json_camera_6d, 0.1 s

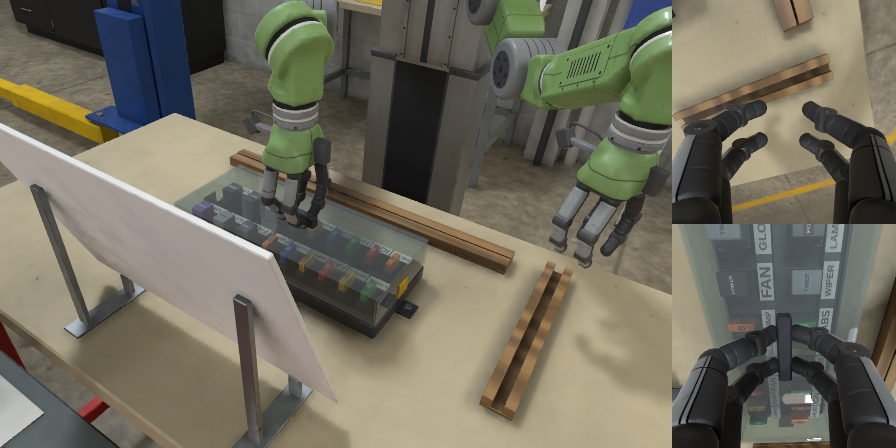R -59 -17 759, -3 80 60, 55 -49 68, 7, tips 18 -11 145, 18 12 146, -18 12 145, -18 -11 145. L 331 27 669, -8 81 58, 82 -27 50, 33, tips 18 25 147, 18 -25 147, -18 -25 146, -18 25 147. Base. Camera 530, 4 -80 -59
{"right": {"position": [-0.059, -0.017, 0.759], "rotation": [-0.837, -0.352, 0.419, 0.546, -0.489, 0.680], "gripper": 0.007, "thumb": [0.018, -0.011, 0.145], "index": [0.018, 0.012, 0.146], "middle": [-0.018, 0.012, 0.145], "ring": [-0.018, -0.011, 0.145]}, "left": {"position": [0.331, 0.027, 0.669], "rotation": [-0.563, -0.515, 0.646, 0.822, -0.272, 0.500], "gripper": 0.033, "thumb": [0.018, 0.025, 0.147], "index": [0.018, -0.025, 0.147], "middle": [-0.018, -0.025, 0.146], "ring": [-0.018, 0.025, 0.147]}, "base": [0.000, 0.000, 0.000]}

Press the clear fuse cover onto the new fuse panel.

{"right": {"position": [-0.059, -0.011, 0.763], "rotation": [-0.837, -0.351, 0.420, 0.546, -0.489, 0.681], "gripper": 0.000, "thumb": [0.018, 0.018, 0.127], "index": [0.018, -0.029, 0.116], "middle": [-0.018, -0.029, 0.116], "ring": [-0.018, 0.028, 0.118]}, "left": {"position": [0.331, 0.027, 0.669], "rotation": [-0.563, -0.515, 0.647, 0.822, -0.272, 0.500], "gripper": 0.033, "thumb": [0.018, 0.025, 0.147], "index": [0.018, -0.024, 0.147], "middle": [-0.018, -0.025, 0.146], "ring": [-0.018, 0.025, 0.147]}, "base": [0.000, 0.000, 0.000]}
